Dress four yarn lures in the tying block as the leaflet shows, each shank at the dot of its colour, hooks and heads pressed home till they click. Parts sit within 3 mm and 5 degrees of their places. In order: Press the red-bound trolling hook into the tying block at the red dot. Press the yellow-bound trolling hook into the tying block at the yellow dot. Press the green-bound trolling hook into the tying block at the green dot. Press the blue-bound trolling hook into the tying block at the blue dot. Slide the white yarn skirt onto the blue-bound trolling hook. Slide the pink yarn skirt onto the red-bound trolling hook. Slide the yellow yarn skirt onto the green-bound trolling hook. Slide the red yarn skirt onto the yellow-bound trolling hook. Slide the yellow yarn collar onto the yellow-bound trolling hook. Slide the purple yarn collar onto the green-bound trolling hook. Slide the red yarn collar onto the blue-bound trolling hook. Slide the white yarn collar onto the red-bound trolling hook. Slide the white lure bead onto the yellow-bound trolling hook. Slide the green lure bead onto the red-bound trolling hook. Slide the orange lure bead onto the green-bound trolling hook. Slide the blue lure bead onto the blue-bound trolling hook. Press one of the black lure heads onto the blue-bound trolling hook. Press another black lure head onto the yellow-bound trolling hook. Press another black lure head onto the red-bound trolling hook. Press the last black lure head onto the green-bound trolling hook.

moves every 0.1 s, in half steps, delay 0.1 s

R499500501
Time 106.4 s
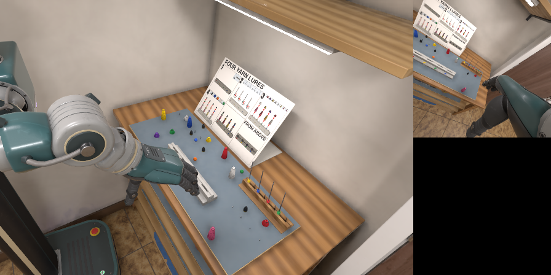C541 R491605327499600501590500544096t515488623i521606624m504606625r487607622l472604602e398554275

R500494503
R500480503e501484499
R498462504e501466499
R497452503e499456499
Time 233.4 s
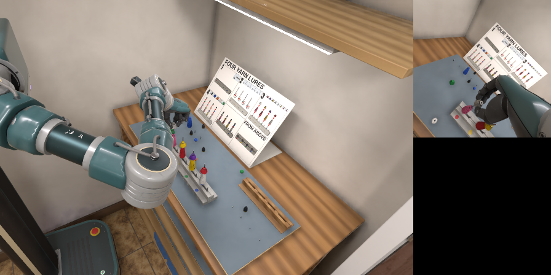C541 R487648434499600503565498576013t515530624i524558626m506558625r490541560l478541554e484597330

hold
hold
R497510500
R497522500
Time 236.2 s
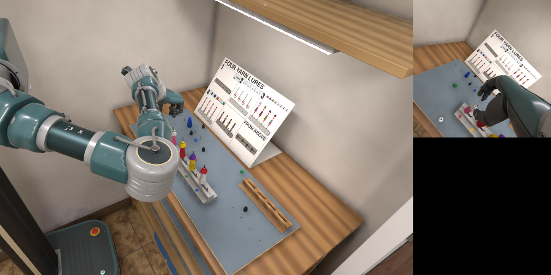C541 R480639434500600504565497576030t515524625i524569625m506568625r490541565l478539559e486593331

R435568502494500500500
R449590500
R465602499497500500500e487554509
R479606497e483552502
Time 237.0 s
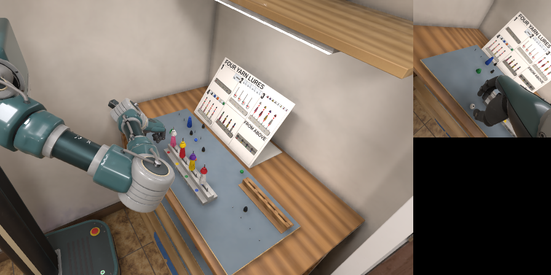C541 R466673433499600500565500576030t515524625i524569625m506568625r490540566l478539559e481611337

R499522501
hold
hold
hold
R499508499499500499500t500506499i500496500m500496500
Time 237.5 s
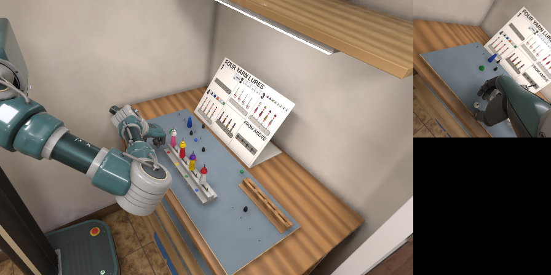C541 R466678434499600501565500576030t515524625i524569625m506568625r490540566l478539559e480615337

R500518497
R499520499t500505500i500496500m500496500
R497514500t500503500i500496500m500496500
R496508501t500503500i500496500m500496500
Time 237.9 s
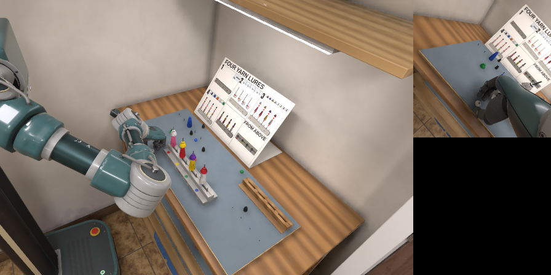C541 R466681433500600500565500576020t515530624i524565625m506564625r490540566l478539559e479616337

Rt500503500i500496500m500495500
R499500501t500503500i500496500m500495500
Rt499503500i500496500m500495500
Rt499504500i500496500m500495500
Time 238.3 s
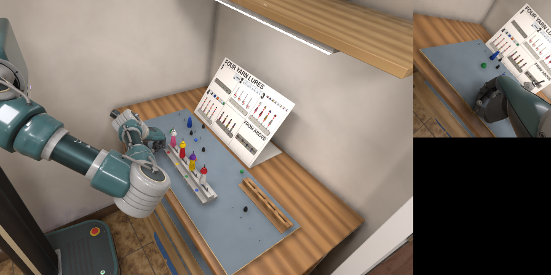C541 R466682433500600500565500576011t516533624i524560625m506558625r490540566l478539559e479616337

Rt500502500i500495500m500495500
Rt500499500i500495500m500501500
Rt500504499i499499500m500498499
R497498500t500507498i499500499m500498498r500500497l501500498
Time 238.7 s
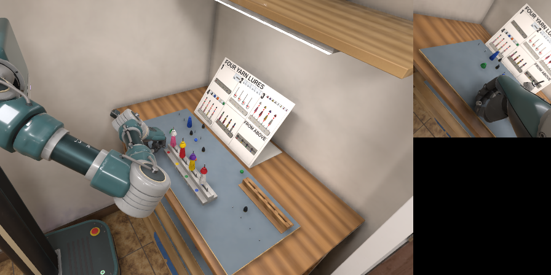C541 R466681433500600500565500576009t515533625i525556626m506556626r490540566l478539559e479616337

R497484500t500506498i499501499
R499464501t500506499i499498499m500497499r500500497l500500497
R499436501t500505499r500501498e516466499
R499414501t500504499l500501498e521454500
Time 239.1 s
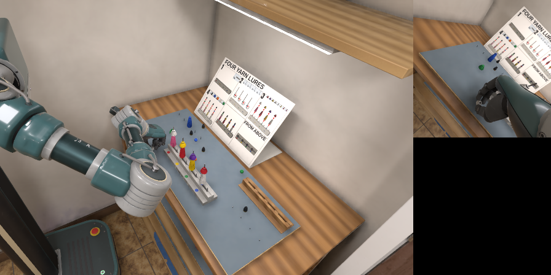C541 R466676433500600500565500576007t515535624i524558625m507556625r490540563l479539557e480615336

R504398499e521446497
R513394494499502501500e519442488
R532398485500504500500e513440475
R551410476500506500500e506442462
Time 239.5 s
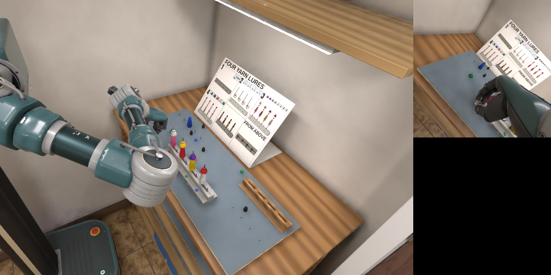C541 R469655432500600500566500575007t515534624i523557625m507555625r490541562l479540555e484604336

R571432466500508500500e499448445
R586452458500508500500
R590474457499508501500
R583492461499506499500
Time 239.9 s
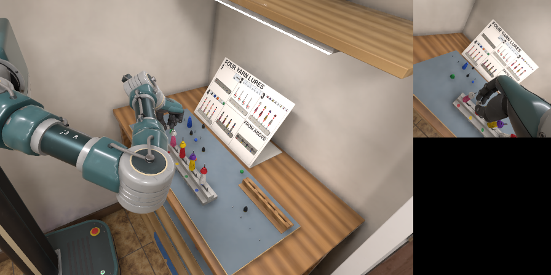C541 R485643424500600500570500572007t515534624i523557625m507555625r490541562l479540555e484594325

R558510472499504499500
R534520484
R513516494
hold
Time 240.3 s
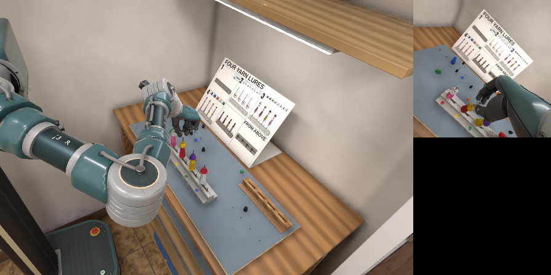C541 R497645419500600499571501570007t515534624i523557625m507555625r490541562l479540555e481592318

R496500501
hold
hold
R497504503500500506500
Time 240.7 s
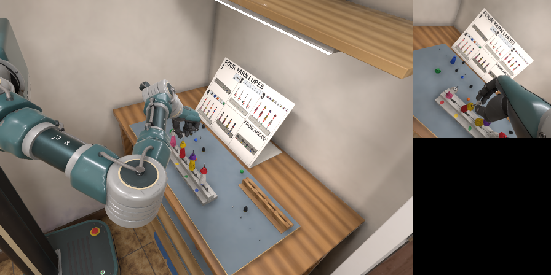C541 R497645419500600499571501570007t515534624i523557625m507555625r490541562l479540555e481593318

R498506504499500511500
R498508504498500510500
R497508503
R497510500
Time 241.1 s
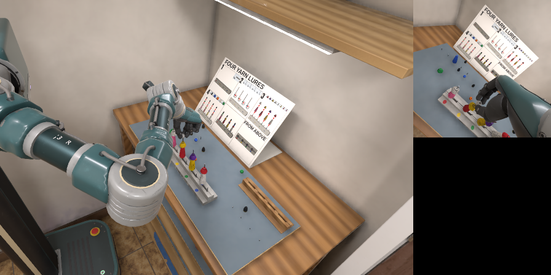C541 R497647419494600498571505570007t515534624i523557625m507555625r490541562l479540555e481593318

R496512498t499504499i500499500m500498500l500499501
R497498500
hold
hold
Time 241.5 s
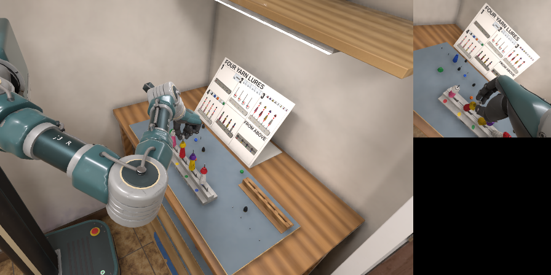C541 R497647419494600498571505570008t515534624i524558626m507556626r490541562l478540556e481593318

hold
hold
hold
R497492500
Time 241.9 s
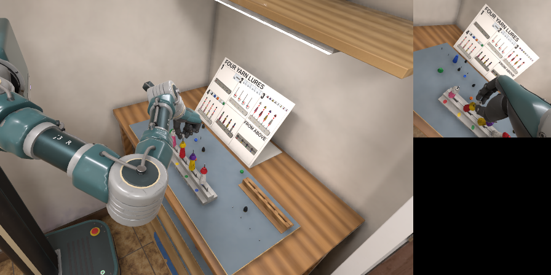C541 R496647419494600498571505570008t515534624i524558626m507556626r490541562l478539556e481593319

R497486500
R497488500
hold
hold
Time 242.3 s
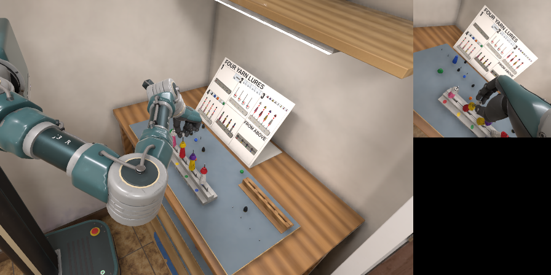C541 R496645419494600498571505570008t515534624i524558626m507556626r490541562l478539556e481592318

R499500501501500499500
R497502500502500490500
R496504498504500483500
R496506498504500486500
hold
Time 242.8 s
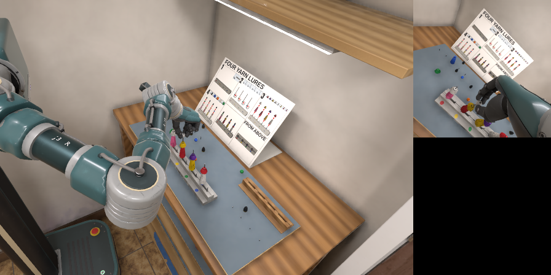C541 R497646419502600500571499570008t515534624i524558626m507556626r490541562l478539556e481593317

R496506501
R496508501
R496510501
R499510501
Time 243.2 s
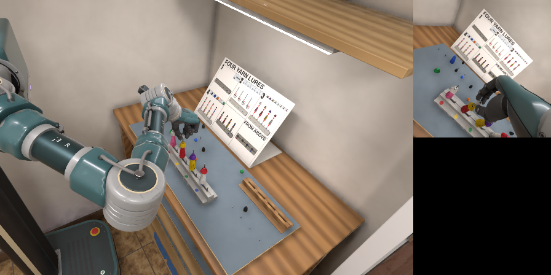C541 R497647419503600501571498570008t515534624i524558626m507556626r490541562l478539556e480594317

R499510501
R497510500
R496510501
R499510501
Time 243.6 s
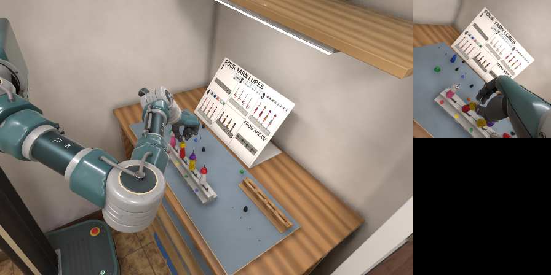C541 R497650419503600501571498570008t515534624i524558626m507556626r490541562l478539556e480595317

R499510501
R499508501
hold
R496502501
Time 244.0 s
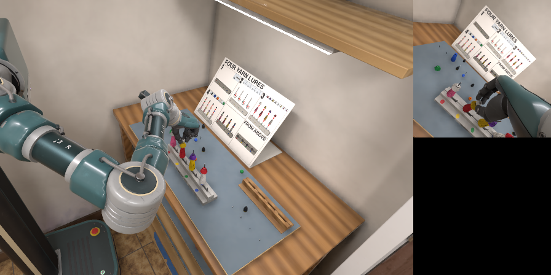C541 R497652419503600501571498570008t515534624i524558626m507556626r490541562l478539556e480597317

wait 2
Rt500503499
R499502501t500501500i500499500m500499500
Rt500499500i500501500m500501500
Rt500499500i500502500m500502500
Rt500498500i500503500m500503500
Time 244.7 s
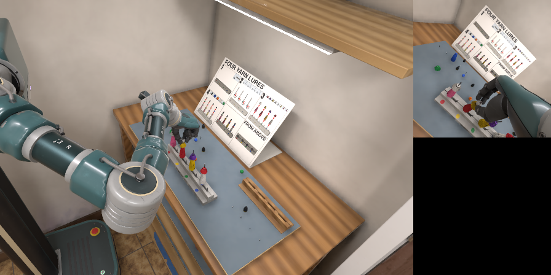C541 R497652419503600501571497570009t515533625i524558626m507556626r490541562l478539556e480597317

Rt500497500i500503500m500503500
Rt500495500i500506500m500507500r500500501
Rt500491500i500509500m500511500r500500502l500500502
Rt500495500m500509500
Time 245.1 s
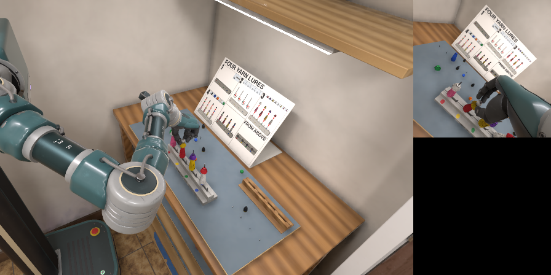C541 R497652419503600501571498570016t514530625i524562626m507560626r490541562l478539556e480597317

R497496500m500505499r500500502
R497480500r500500502l501500501
R499460501l501500501
R501440501
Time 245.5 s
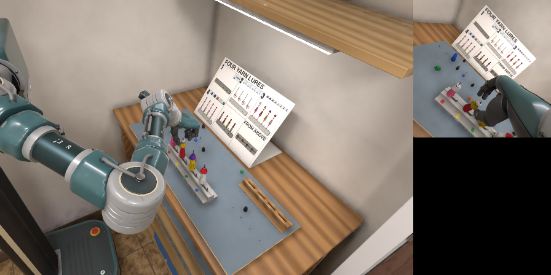C541 R497651419502600501571498570029t514525625i524569626m507569625r490541564l478539558e480596317

R508434500r500499501l500500501e506464500
R531456499500502500500i500499500
R554494497499504501500
R575532494499508501500
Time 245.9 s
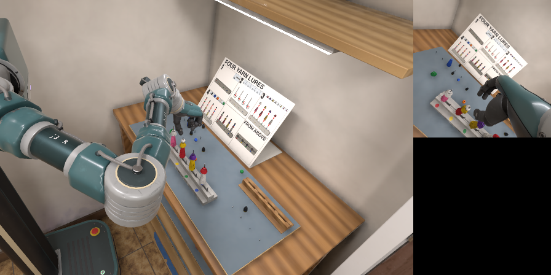C541 R500640419503600501572497570029t514525625i524569626m507569625r490540566l479539559e481591317

R585554494500512500500
R590564492500514500500
R588564494500514500500
R590564492500514500500e507520529
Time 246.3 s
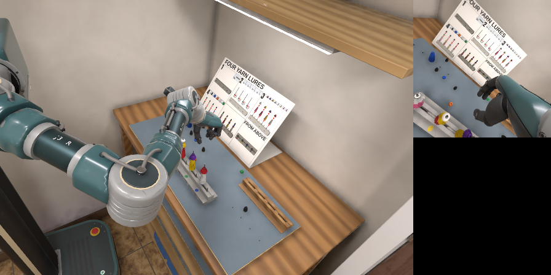C541 R518649417501600500577499564029t514525625i524568626m507569625r490540566l479539560e481594319

R591566494500516500500e508520536
R593566493500516500500
R588566494500514500500
R583560493501512499500
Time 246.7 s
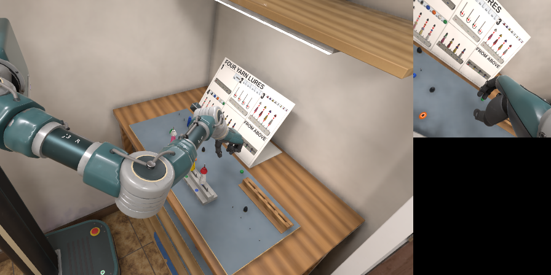C541 R537663416500600499583501555029t514525625i524568626m507569625r490540566l479539560e483599327

R570556494500508497500
R550546496499506499500
R527536497
R510520499
